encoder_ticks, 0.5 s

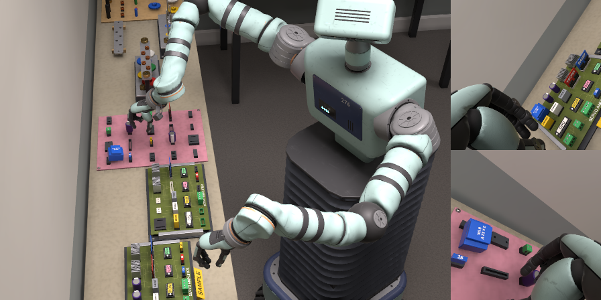R joints 108 89 -117 115 -148 85 -87, 492 -434 884, 1 -2 -100, 51 -86 2, 21, tips 13 15 105, 13 63 105, 5 36 63. L joints 81 41 -23 60 101 -102 11, 681 200 1024, 0 0 -100, -71 70 0, 10, tips 13 -28 105, 18 -51 105, 4 -51 106. Torso joints 194. Base. Camera 1195 930 2160, -45 -59 -67, -80 60 0
3271,3065,714,3356,365,3019,1054,21,13,15,105,13,63,105,5,36,63,2968,2515,1781,2732,3200,892,2169,10,13,-28,105,18,-51,105,4,-51,106,194,0,0,2048

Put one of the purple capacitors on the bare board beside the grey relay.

3258,3082,682,3233,441,2984,1057,18,13,17,105,13,62,105,5,36,63,2969,2515,1781,2732,3201,892,2169,10,13,-28,105,18,-51,106,4,-51,106,194,0,0,2048
